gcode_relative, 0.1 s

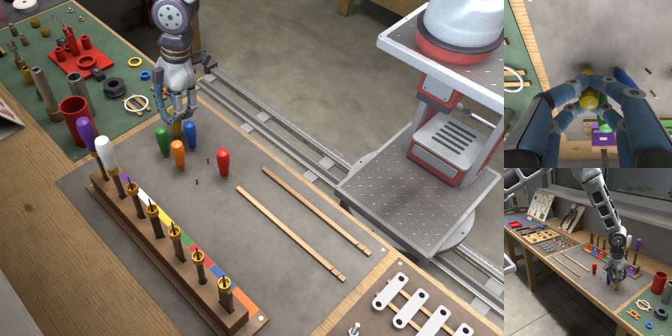R 709 -358 74, 18 0 -98, 0 100 0, 0, tips 19 -3 146, 18 7 146, -18 5 145, -18 -6 145. Camera 1086 286 786, -44 -45 -78, -72 69 0

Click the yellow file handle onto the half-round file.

G91 G1 X0.6 Y0.1 Z5.3 A0.0 B0.0 C0.0 S0.5
